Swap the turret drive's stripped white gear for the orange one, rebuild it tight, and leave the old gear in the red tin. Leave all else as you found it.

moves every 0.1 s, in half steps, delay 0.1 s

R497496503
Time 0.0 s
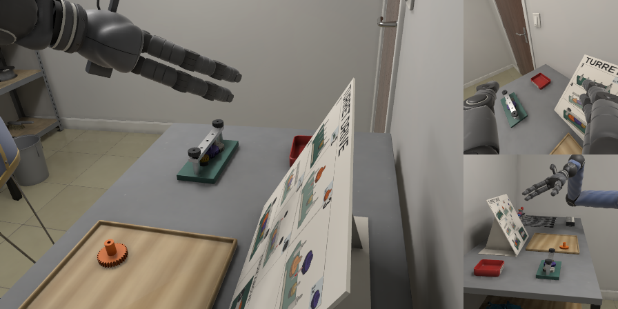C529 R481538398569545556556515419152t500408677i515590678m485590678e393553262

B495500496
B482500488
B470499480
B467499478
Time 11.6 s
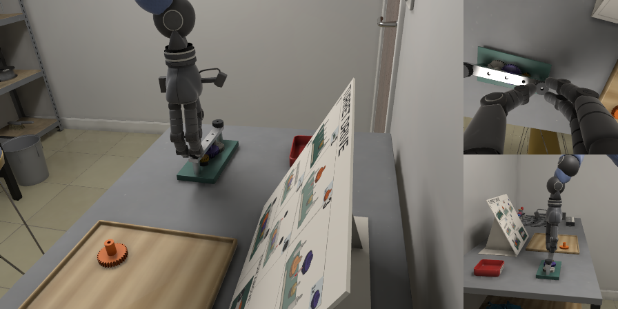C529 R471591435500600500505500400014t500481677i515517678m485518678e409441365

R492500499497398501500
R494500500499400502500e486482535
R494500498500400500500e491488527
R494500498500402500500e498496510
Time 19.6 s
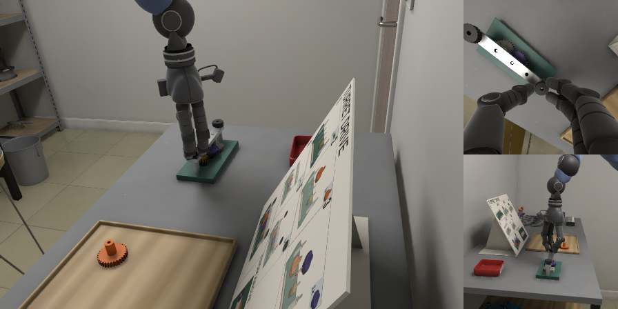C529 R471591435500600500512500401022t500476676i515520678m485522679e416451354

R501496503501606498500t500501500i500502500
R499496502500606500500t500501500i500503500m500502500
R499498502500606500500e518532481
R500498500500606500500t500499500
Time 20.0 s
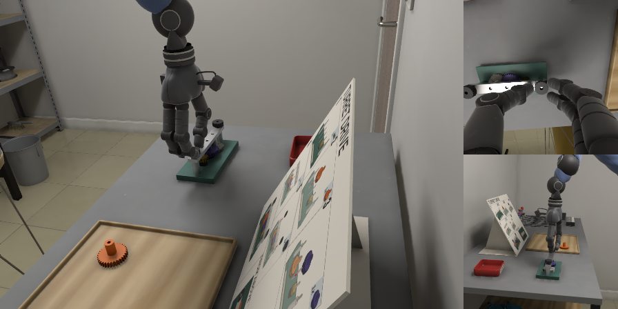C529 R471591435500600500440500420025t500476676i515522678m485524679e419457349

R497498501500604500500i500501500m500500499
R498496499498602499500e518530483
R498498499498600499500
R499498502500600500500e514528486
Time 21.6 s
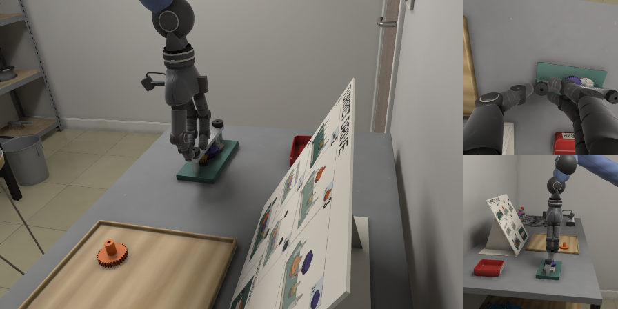C529 R471591434500600500542500591027t500475676i515524678m485524678e429478337

R497500503500584500500t500504500i500495500m500496500e509520495
R499498504500548500500e499498502
Rt500504500i500495500m500496500
Rt500504500i500495500m500496500
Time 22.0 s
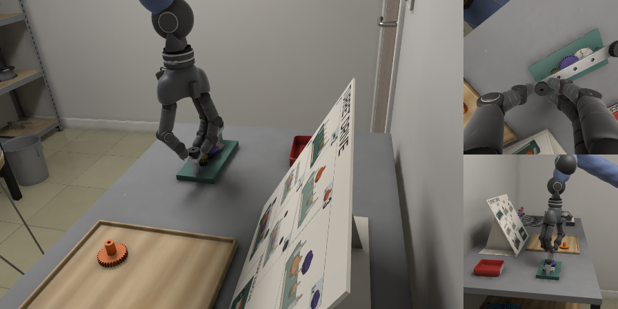C529 R470592434500600500580500560020t500478676i515520678m485521678e430479337

Rt500499500i500495500m500499500e499496502
Rt500501500i500499500
R497498501t500507498i500495498m500495499
R497498501500484500500t500512496i500493497m500493498
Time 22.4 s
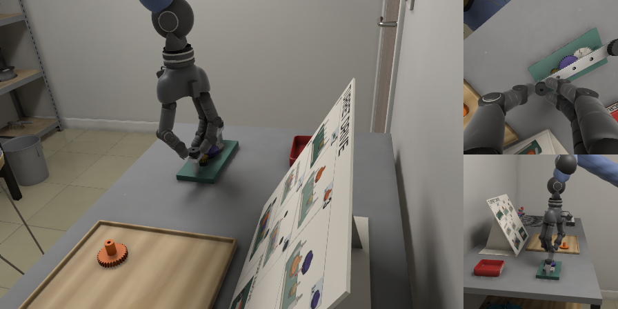C529 R470592434500600500579500561019t500478677i515518679m485520678e429478338

R498498499500448500500t500510496m500493497
R500498500500416500500t500510496i500492497m500492497e493484506
R500498500498402499500t500510496i500491497
R499496502498398499500t500513495i500490496m500490497
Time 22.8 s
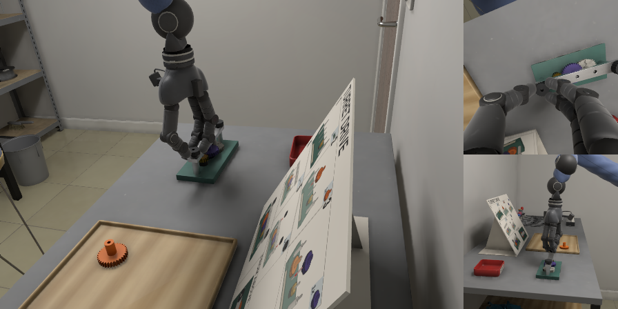C529 R470592434500600500548500588015t500480676i515517678m485519677e428475339

R499498502500398500500t500514495i500489496m500489497e492480510
R501498503499400502500
R501496503500400500500
R501498503500398500500e491480511
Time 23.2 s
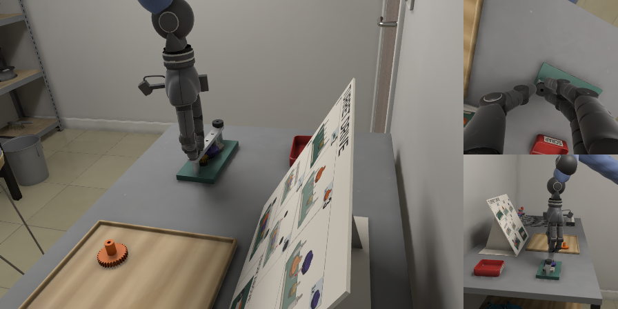C529 R471592434500600500477500597015t500480676i515516678m485518678e426470341

R499498502500398500500
R499498504500400500500e491476518
R500498504500400500500
R498498506500400500500
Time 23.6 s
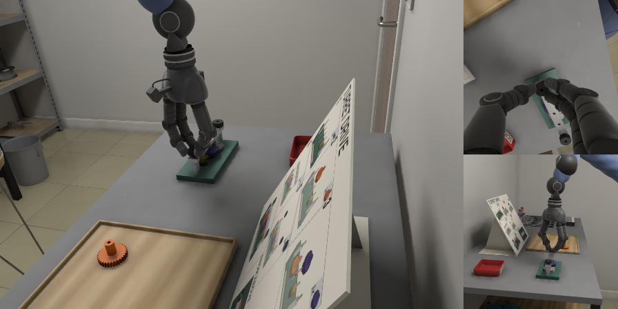C529 R471592434500600500418500557015t500480676i515516678m485518678e423465343

R498498506500400500500e490476520
R498498506498398499500
R496498505498396499500
R496498505499394502500e490476520
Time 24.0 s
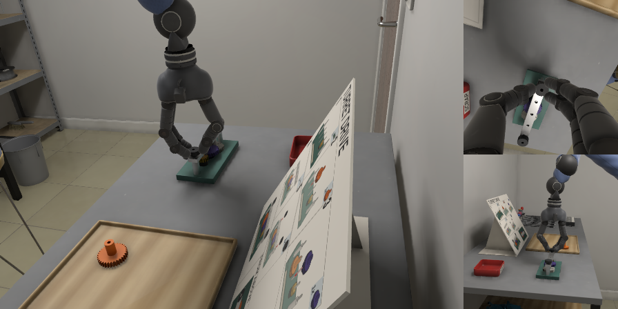C529 R471592434500600500401500488015t500480676i515516678m485518678e421459347

R496498505499394502500
R496498505500394500500e486474524
R494498504500396500500
R494498504500396500500
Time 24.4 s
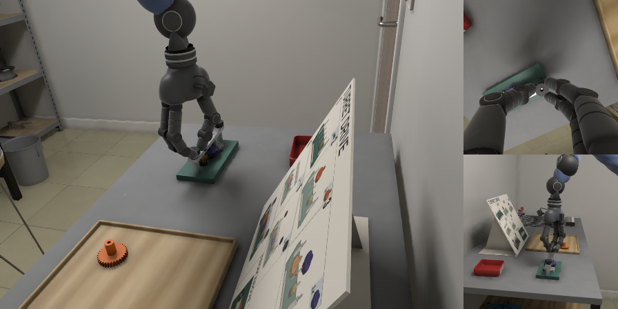C529 R471592435500600500437500423015t500480676i515516678m485518678e417453352

R492498503499394502500e487474527
R493498501499394502500
R493498501500394500500
R493498501500396500500e484476528
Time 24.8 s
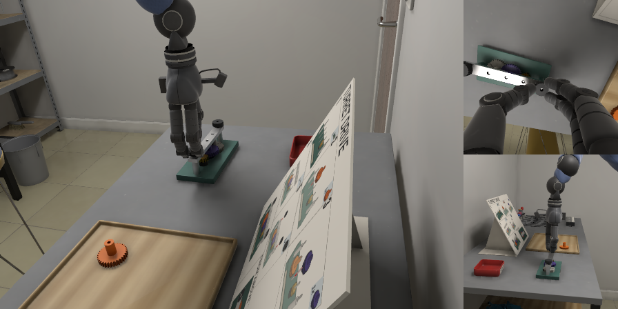C529 R471592435500600500507500400014t500480676i515516678m485518678e414447357

R493498501500418500500t500507497i500495498m500495498
R494498500500458500500t500500499i500499500m500499500e502502505
R496498500500512500500t500498500i500501500m500501500
R497498501500564500500t500497500i500502500m500502500
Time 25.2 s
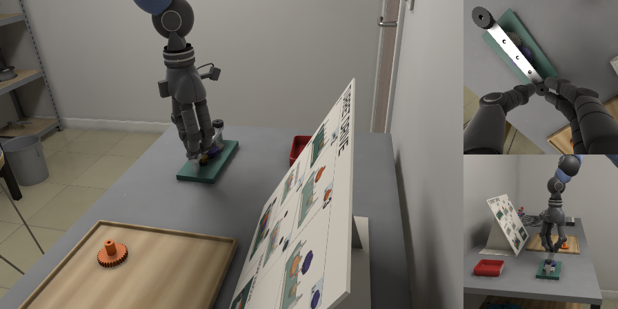C529 R471592435500600500551500414017t500479676i515517678m485519678e413446359

R497498501500596500500t500497500i500504500m500504500
R497498501500606500500t500497500
R499496502500606500500i500503499
R499496502500606500500t500499500i500501500e520532478
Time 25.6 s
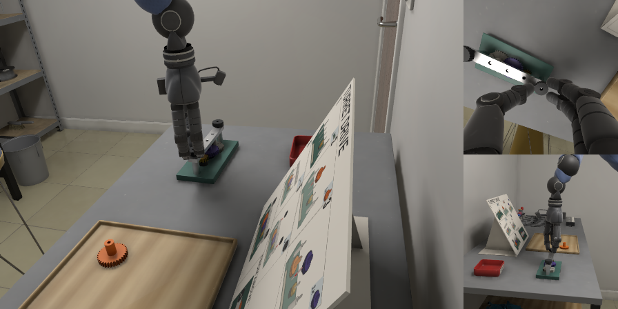C529 R471591435500600500487500401024t500475676i515521678m485523678e417452353

R499496502500606500500i500503500m500501500
R499496502498606499500
R500496500500604500500e518532481
R500498500500602500500
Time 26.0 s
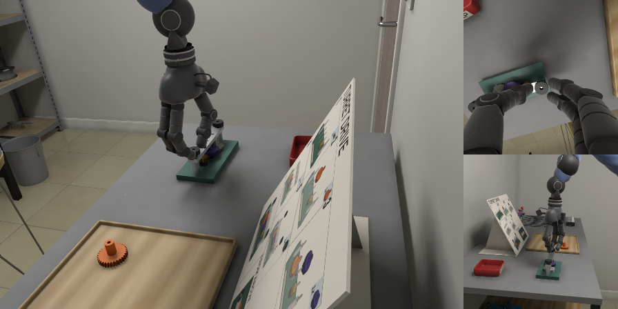C529 R471591435500600500422500437026t500475676i515523678m485524678e420458348

R498498499501602498500
R497498501499602497500e516530483
R497498501500600500500
R497498503500600500500e515526489
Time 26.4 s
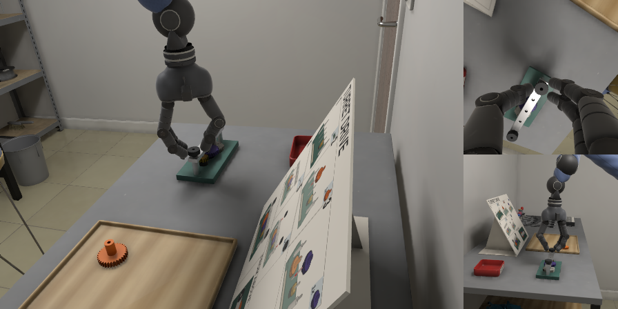C529 R471591434500600500400500506027t500475676i515524678m485524678e423464344

R497498501500600500500
R497498501500600500500
R496498499500600500500e512528486
R496498500500600500500
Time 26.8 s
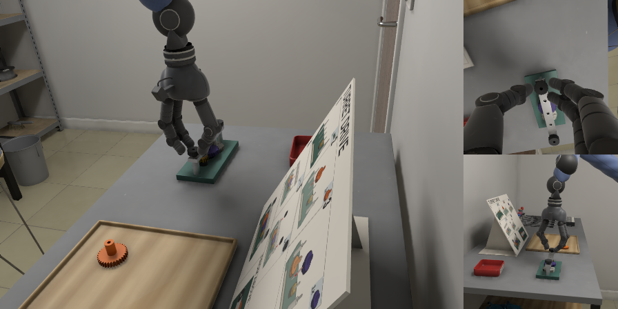C529 R471591434500600500429500571027t500475676i515524678m485524678e425469341

R497496503500600500500
R497500503500600500500e513528490
R497500501500600500500
R497498503499600497500e510524491
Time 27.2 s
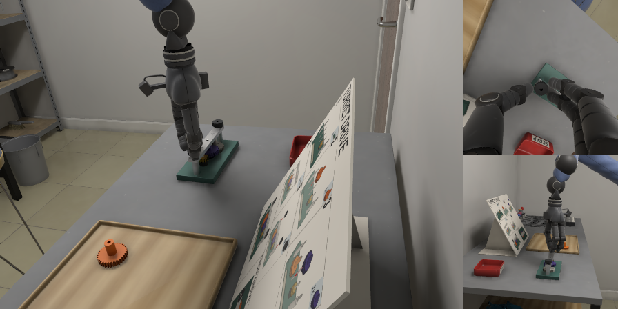C529 R471591434500600500494500600027t500475676i515524678m485524678e428474339

R495500502499602497500
R495500502500600500500e512526492
R497500503500600500500i500499500m500499500
R499498504500574500500t500504500i500495500m500494500e506514496
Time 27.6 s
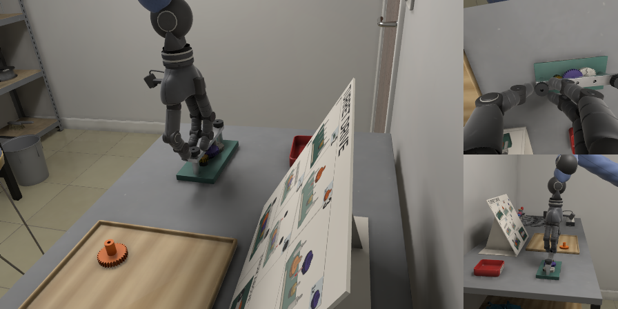C529 R470592434500600500562500579027t500475676i515524678m485524678e430479337

R499498504500536500500e497496501
Rt500504500i500495500m500494500
Rt500499500i500495500m500499499
R497498501t500499500i500495500
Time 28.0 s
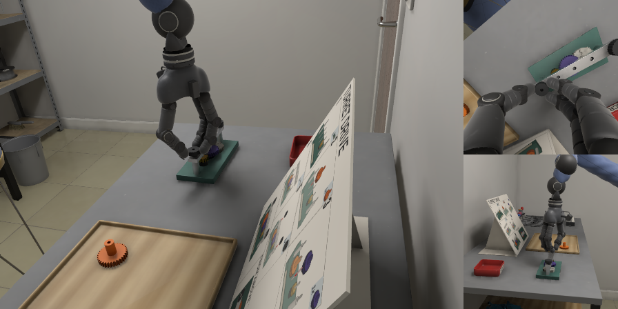C529 R470592434500600500580500561019t500478677i515519678m485520679e429478338

Rt500501500i500499500m500498499
Rt500506498i500497498m500494498
R497498501500474500500t500509497i500494497m500491498e497494501
R497498501500436500500t500510496i500492497m500490497
R497496501500410500500t500510497i500492497e493482506
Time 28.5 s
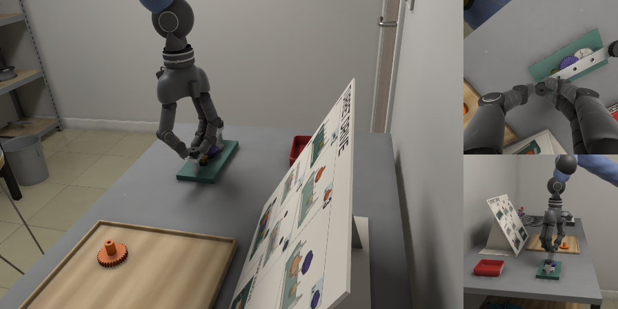C529 R470592434500600500571500570017t500479676i515517678m485518678e429476338

R500496500500402500500t500511496i500491497m500490497
R499496502500400500500t500513496i500490497m500489496e491478511
R499498502500400500500t500513495i500490496m500488496
R499496502498400499500e491478511
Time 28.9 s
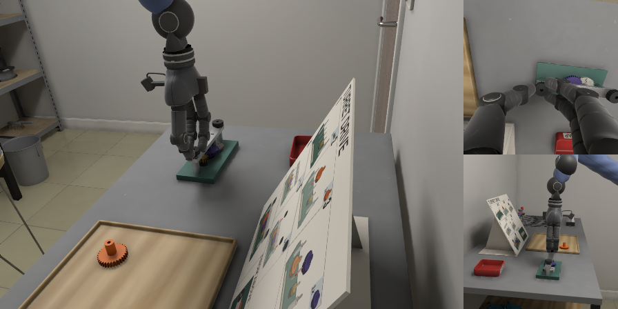C529 R471592434500600500508500600015t500479676i515516678m485518678e426471340

R499498502498400499500m500489496
R499498502499400502500e490478513
R499496502499400502500
R499496502500398500500e490476515
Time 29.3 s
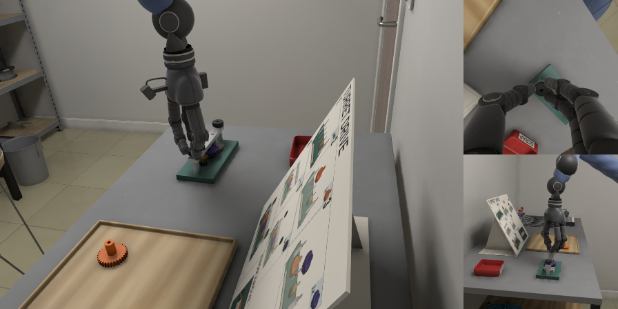C529 R471592434499600500441500580015t500479676i515516677m485517678e424466343

R499496504500398500500
R499496504500396500500e491476518
R499498504500396500500
R499496504500396500500e487474521
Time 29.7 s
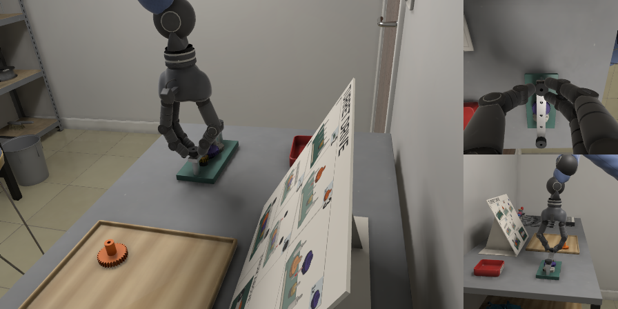C529 R471592434500600500402500519015t500479676i515516677m485517678e422461346

R499496504500396500500
R497498503500396500500
R497496503500396500500e487474523
R496496505500396500500
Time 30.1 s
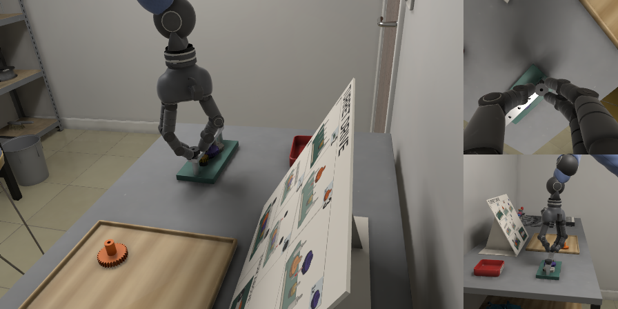C529 R471592435500600500415500447015t500479676i515516677m485517678e418455351

R496496505498396499500
R495498502500396500500e487476527
R495496502500396500500
R495496502500398500500
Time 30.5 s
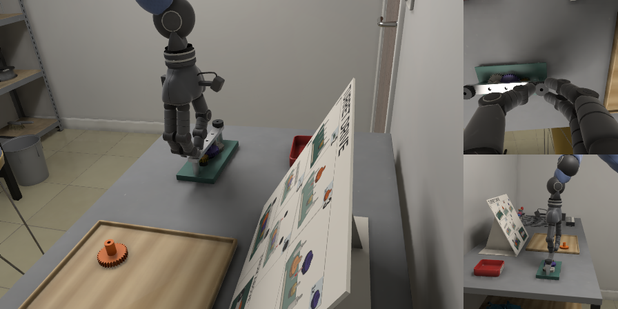C529 R471592435500600500475500403015t500479676i515516677m485517678e415448356

R495498502500398500500e486476529
R495496502500396500500
R495496502500396500500
R496498500500396500500
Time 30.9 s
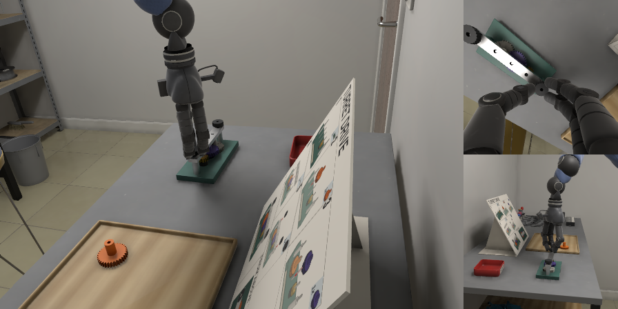C529 R471592435500600500547500412015t500479676i515517677m485517678e411443362

R496498500499396502500e483478536
R496498499497396501500
R496494500498422499500
R496490500500462500500t500513495i500491497m500489496e501500496
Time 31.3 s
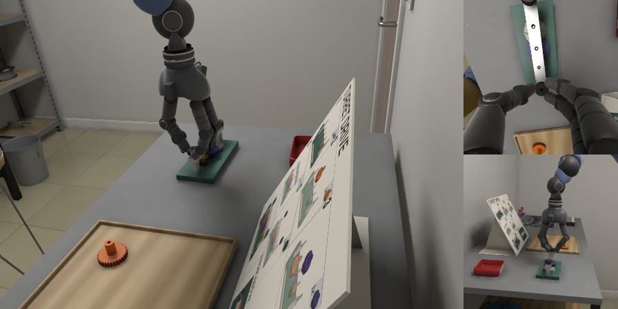C529 R470592435500600499594500467015t500479676i515516677m485517678e406438369

Re509510482
R498494499
hold
hold
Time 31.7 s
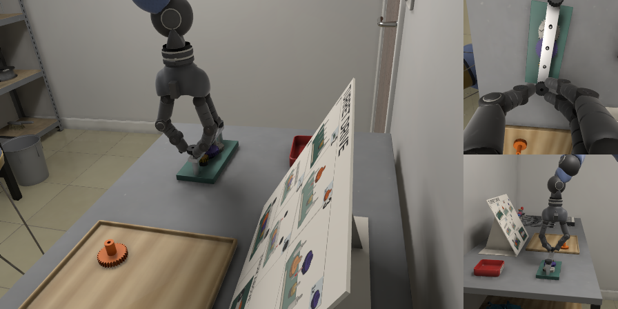C529 R470591435500600500597500476015t500479676i515517677m485517678e407438367

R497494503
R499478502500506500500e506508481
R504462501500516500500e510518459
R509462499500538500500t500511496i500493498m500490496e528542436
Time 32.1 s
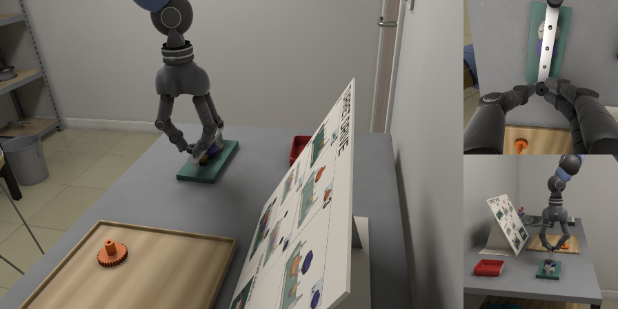C529 R470588435500600500596500473015t500479676i515517678m485517678e407439363

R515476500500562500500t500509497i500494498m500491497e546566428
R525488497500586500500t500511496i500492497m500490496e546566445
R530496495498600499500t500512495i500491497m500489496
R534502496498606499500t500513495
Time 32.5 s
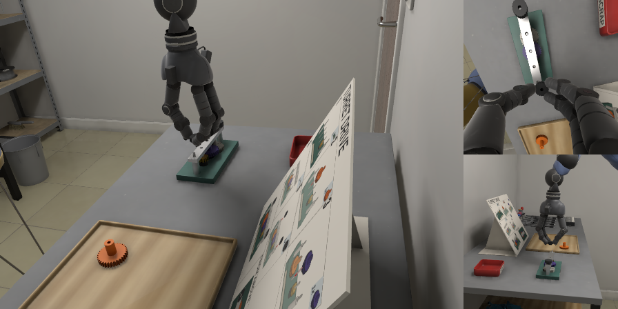C529 R475584434500600501572501430015t500479676i515517678m485517678e415451352

R538510496498606499500
R542514493501606498500
R542516491501608498500e534548490
R542514493499608497500
